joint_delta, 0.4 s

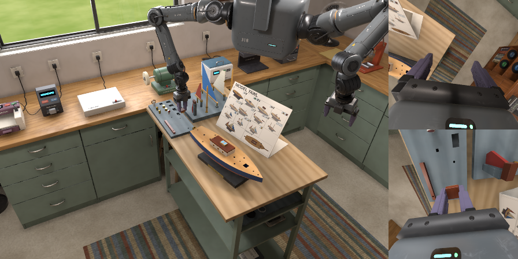R joints 26 84 -109 114 -7 -29 37, 84 -432 126, 1 0 -100, -85 53 -1, 29. L joints -23 130 0 128 -62 26 124, 266 428 459, -34 5 -94, 21 98 -3, 94. Torso joints 774. Base. Camera 1525 402 1237, -71 -37 -61, -46 89 0

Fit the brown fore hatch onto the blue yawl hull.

R539434557586355378609472 L501500500500500500500500 B500500500
